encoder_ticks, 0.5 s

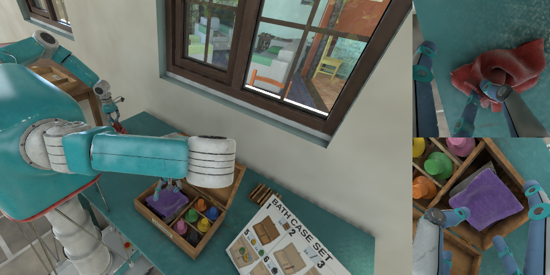R joints 77 87 -105 139 72 -59 -19, 281 -336 166, 1 1 -100, 1 100 1, 46, tips 0 -28 123, 73 0 123, 0 32 123, -73 0 123. L joints 85 58 -118 98 -90 37 5, 458 293 93, 10 -10 -99, 63 -76 14, 0, tips 0 7 125, 76 0 122, 0 -7 128, -76 0 122. Torso joints 554. Base. Camera -80 -699 811, 67 42 -61, 59 -80 10
2929,3035,849,3624,2863,1381,1835,46,0,-28,123,73,0,123,0,32,123,-73,0,123,3014,2705,705,3164,1023,2470,2110,0,0,7,125,76,0,122,0,-7,128,-76,0,122,554,0,0,2048

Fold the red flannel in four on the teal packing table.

2929,3035,849,3624,2863,1380,1835,46,0,-28,123,73,0,123,0,31,123,-73,0,123,3065,2712,719,3208,1063,2544,2021,0,0,-21,105,76,0,122,0,35,96,-75,0,122,554,0,0,2048
